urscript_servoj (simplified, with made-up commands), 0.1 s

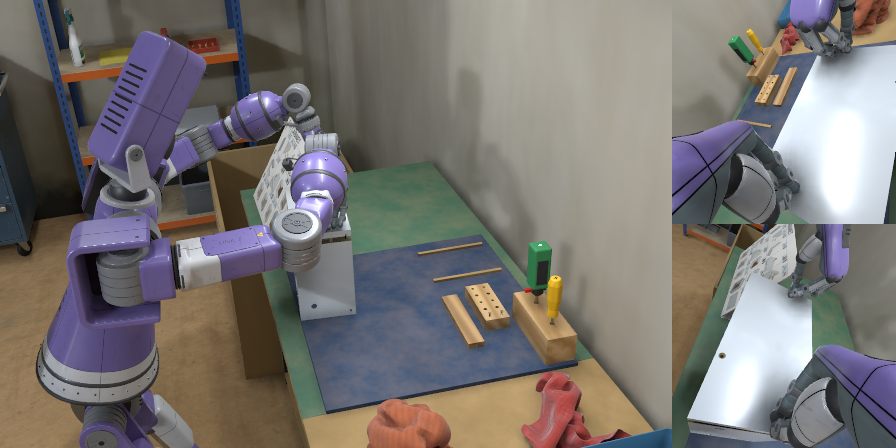R joints 102 -2 -76 74 80 -80 8, 456 163 1116, -9 -22 -97, 39 89 -24, 0, tips 15 38 124, 21 49 125, 4 51 126, -13 51 122. L joints 76 65 -39 84 -94 93 152, 472 398 1117, -19 16 -97, -73 64 25, 0, tips 15 -48 119, 25 -55 127, 3 -47 124, -12 -51 121. Torso joints 506. Base. Camera 210 -1397 1999, 14 86 -49, 98 -20 -6
right: servoj([1.7780, -0.0284, -1.3225, 1.2883, 1.3876, -1.3959, 0.1402])
right: rq_move(255)
right: set_thumb([0.015, 0.038, 0.124])
right: set_index([0.021, 0.049, 0.125])
right: set_middle([0.004, 0.051, 0.126])
right: set_ring([-0.013, 0.051, 0.122])
left: servoj([1.3351, 1.1348, -0.6881, 1.4673, -1.6345, 1.6187, 2.6532])
left: rq_move(255)
left: set_thumb([0.015, -0.048, 0.119])
left: set_index([0.025, -0.055, 0.127])
left: set_middle([0.003, -0.047, 0.124])
left: set_ring([-0.012, -0.051, 0.121])
set_torso([0.506])
set_base([0.000, 0.000, 0.0000])

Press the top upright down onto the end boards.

right: servoj([1.7678, -0.0299, -1.3287, 1.2864, 1.3789, -1.3873, 0.1387])
right: set_thumb([0.015, 0.043, 0.124])
right: set_index([0.021, 0.050, 0.126])
left: servoj([1.3115, 1.1408, -0.6894, 1.4674, -1.6335, 1.5942, 2.6430])
left: set_thumb([0.012, -0.044, 0.120])
left: set_middle([0.003, -0.050, 0.125])
